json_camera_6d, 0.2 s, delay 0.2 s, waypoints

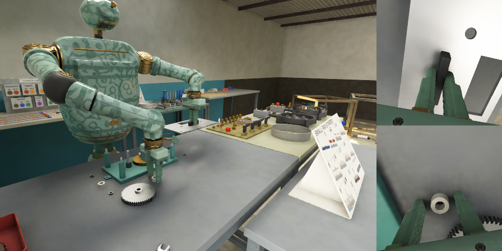R -124 190 763, -1 97 26, 68 20 -70, 40. L 27 -16 1036, -1 97 26, -72 -18 67, 11. Base. Camera 399, 1 -96 -26
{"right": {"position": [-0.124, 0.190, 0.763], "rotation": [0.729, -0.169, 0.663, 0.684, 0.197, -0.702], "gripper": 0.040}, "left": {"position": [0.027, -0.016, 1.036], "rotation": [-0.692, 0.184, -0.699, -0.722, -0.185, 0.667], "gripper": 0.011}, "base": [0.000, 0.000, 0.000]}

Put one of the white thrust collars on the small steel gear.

{"right": {"position": [-0.123, 0.188, 0.763], "rotation": [0.720, -0.175, 0.671, 0.694, 0.194, -0.694], "gripper": 0.014}, "left": {"position": [0.027, -0.018, 1.036], "rotation": [-0.681, 0.187, -0.708, -0.732, -0.186, 0.655], "gripper": 0.000}, "base": [0.000, 0.000, 0.000]}
